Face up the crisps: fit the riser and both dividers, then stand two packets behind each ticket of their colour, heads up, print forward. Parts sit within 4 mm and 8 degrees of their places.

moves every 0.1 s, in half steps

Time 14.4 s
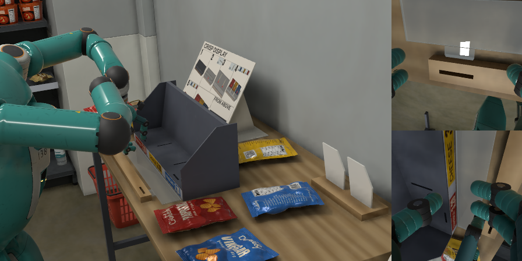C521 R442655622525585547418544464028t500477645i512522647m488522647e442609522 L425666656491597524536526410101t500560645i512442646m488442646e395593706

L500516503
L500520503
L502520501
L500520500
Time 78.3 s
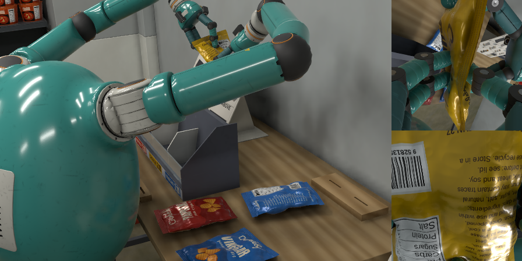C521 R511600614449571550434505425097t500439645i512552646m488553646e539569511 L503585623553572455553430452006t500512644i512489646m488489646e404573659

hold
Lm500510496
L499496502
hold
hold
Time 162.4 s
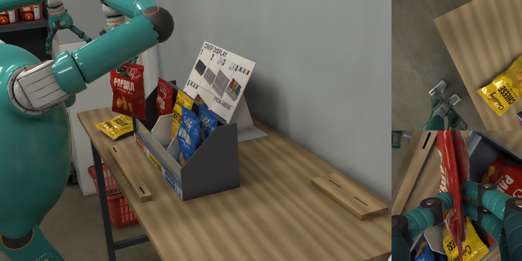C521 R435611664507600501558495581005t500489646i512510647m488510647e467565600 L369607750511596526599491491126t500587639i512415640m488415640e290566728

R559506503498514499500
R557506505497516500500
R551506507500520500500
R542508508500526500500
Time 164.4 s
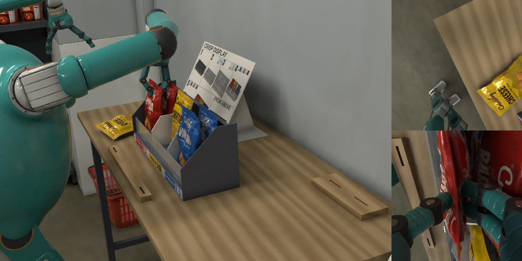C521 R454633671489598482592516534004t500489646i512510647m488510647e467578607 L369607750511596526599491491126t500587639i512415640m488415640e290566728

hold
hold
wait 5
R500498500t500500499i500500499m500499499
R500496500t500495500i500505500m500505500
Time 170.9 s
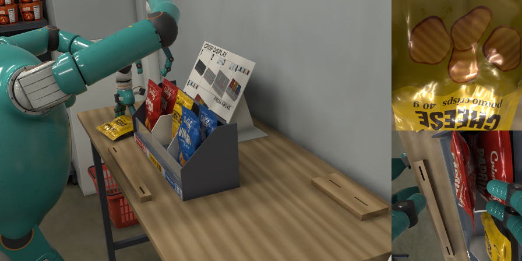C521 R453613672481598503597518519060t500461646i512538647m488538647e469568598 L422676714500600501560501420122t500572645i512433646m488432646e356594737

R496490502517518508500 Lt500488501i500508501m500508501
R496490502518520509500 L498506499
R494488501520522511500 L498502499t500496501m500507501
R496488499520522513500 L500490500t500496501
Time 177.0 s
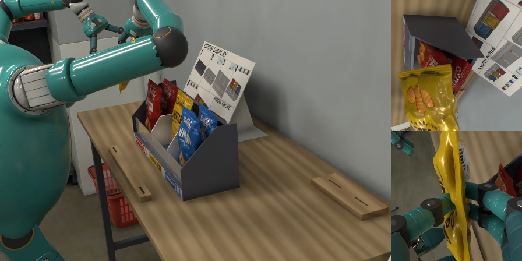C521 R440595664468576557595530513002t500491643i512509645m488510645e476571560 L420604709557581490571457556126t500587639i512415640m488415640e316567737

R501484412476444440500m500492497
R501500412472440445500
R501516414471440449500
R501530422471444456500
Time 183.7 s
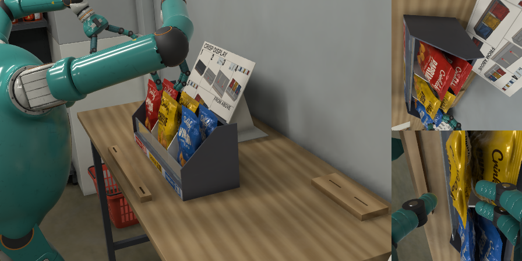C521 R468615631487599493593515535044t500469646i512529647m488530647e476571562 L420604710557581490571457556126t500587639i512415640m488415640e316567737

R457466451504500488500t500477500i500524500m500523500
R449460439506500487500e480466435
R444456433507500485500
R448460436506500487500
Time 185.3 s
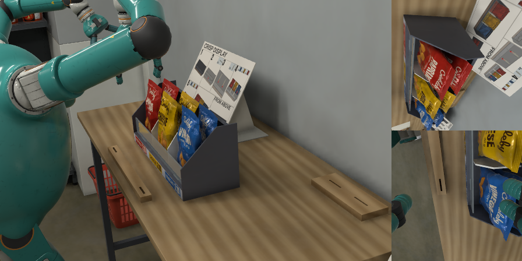C521 R450600609504600500594496535090t500446646i512553647m488552647e468561540 L420604709557581490571457556126t500587639i512415640m488415640e316567737

hold
hold
hold
hold
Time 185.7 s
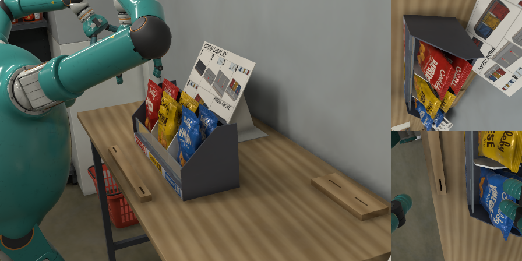C521 R450600609504600500594496535090t500446646i512553647m488552647e468561540 L420604709557581490571457556126t500587639i512415640m488415640e316567737

done
